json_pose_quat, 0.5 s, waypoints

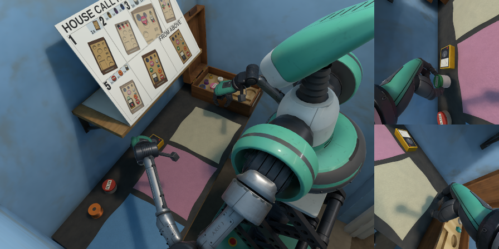R 385 -149 120, 5 -13 -99, 94 35 0, 11, tips 15 28 125, 15 66 126, 6 43 74, -10 40 66, -21 39 60. L 499 261 95, 31 22 -93, -61 79 -1, 21, tips 15 -22 124, 16 -71 125, 6 -44 63, -10 -42 56, -22 -42 51. Base. Camera 7 572 912, 41 -51 -76, -80 -60 -3
{"right": {"position": [0.385, -0.149, 0.120], "rotation": [0.058, 0.570, 0.818, -0.042], "gripper": 0.011, "thumb": [0.015, 0.028, 0.125], "index": [0.015, 0.066, 0.126], "middle": [0.006, 0.043, 0.074], "ring": [-0.010, 0.040, 0.066], "little": [-0.021, 0.039, 0.060]}, "left": {"position": [0.499, 0.261, 0.095], "rotation": [0.185, -0.317, 0.929, 0.056], "gripper": 0.021, "thumb": [0.015, -0.022, 0.124], "index": [0.016, -0.071, 0.125], "middle": [0.006, -0.044, 0.063], "ring": [-0.010, -0.042, 0.056], "little": [-0.022, -0.042, 0.051]}, "base": [0.000, 0.000, 0.000]}

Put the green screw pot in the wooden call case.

{"right": {"index": [0.015, 0.065, 0.126], "middle": [0.006, 0.044, 0.074], "ring": [-0.010, 0.040, 0.065]}, "left": {"gripper": 0.005, "thumb": [0.016, -0.039, 0.120], "index": [0.017, -0.054, 0.121], "middle": [0.006, -0.045, 0.063], "ring": [-0.011, -0.042, 0.057]}, "base": [-0.005, -0.004, -0.080]}
